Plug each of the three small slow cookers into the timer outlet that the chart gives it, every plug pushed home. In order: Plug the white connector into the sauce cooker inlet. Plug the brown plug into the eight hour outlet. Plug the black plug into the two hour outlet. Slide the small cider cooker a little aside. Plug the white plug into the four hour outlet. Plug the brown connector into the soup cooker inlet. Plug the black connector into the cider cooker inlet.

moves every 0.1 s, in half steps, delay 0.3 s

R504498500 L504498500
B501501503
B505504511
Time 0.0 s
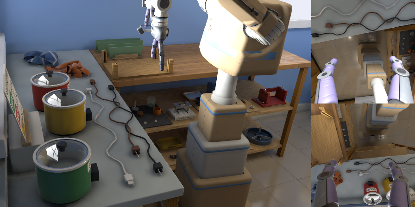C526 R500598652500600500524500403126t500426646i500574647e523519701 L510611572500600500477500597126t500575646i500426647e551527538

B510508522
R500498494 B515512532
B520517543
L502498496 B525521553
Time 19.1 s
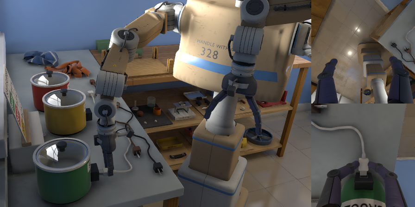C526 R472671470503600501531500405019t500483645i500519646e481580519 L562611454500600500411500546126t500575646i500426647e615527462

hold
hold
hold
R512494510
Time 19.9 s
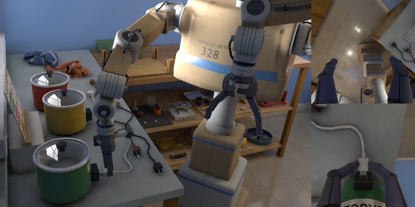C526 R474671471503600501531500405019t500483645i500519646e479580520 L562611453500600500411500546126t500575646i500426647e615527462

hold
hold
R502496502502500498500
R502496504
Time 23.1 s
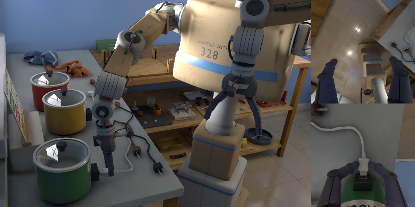C526 R473670470506600502530500405019t500483645i500519646e483580518 L562611453500600500411500546126t500575646i500426647e615527462

R494492504e510496494
R492496502e516498490
R492496502e518500490
hold
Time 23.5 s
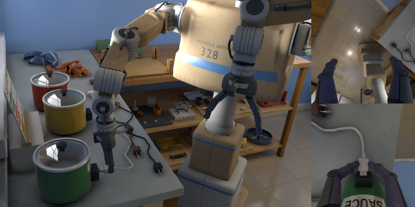C526 R473668471506600502530500405019t500483645i500519646e481578518 L562611454500600500411500546126t500575646i500426647e615527462

hold
hold
R500498506
R504498508
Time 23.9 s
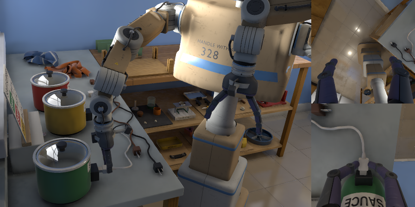C526 R472668470507600502530500405019t500483645i500519646e483578518 L562611454500600500411500546126t500575646i500426647e615527462

R510498508
R514496510
R516496510
R514496510
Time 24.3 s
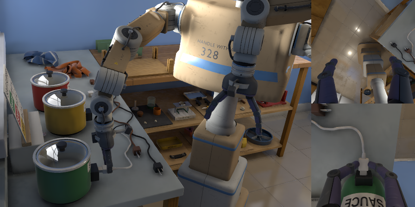C526 R472668471506600502530500405019t500483645i500519646e481577519 L562611453500600500411500546126t500575646i500426647e615527462

R512496508
hold
hold
hold
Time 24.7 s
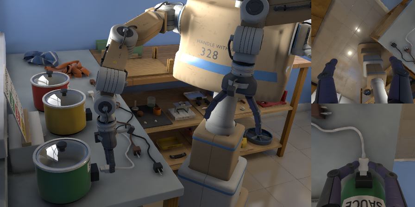C526 R475668471506600502530500405019t500483645i500519646e478577520 L562611454500600500411500546126t500575646i500426647e615527462

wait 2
R498500502500500498500
R494504500
R492502498500500498500
R490498500
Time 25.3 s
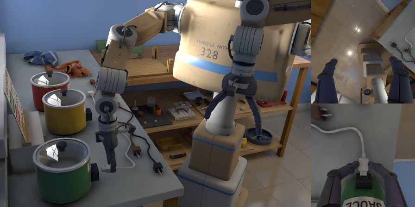C526 R475668471506600502530500405019t500483645i500519646e478577520 L562611454500600500411500546126t500575646i500426647e615527462

R490496500
R492496502
R496494504
hold
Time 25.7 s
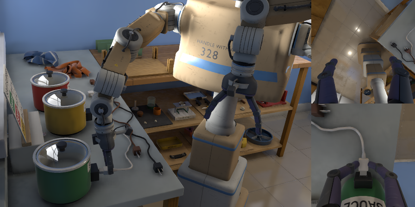C526 R472669470508600502530500405019t500483645i500519646e484579517 L562611454500600500411500546126t500575646i500426647e615527462

hold
hold
R486494500498502502500
R474490496
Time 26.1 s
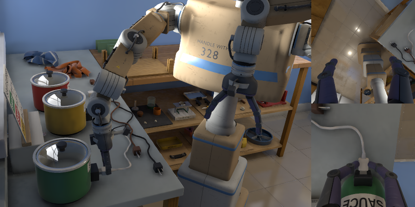C526 R471669470508600502531499405019t500483645i500519646e486580516 L562611454500600500411500546126t500575646i500426647e615527462

R476490498
hold
hold
hold
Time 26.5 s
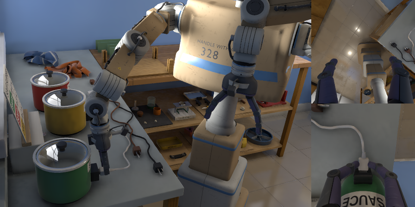C526 R469668469509600502530499405019t500483645i500519646e488581515 L562611454500600500411500546126t500575646i500426647e615527462

hold
R496494504498500502500t500521490i500466482
R500494506t500507498i500487496
R502494506t500499500i500501500
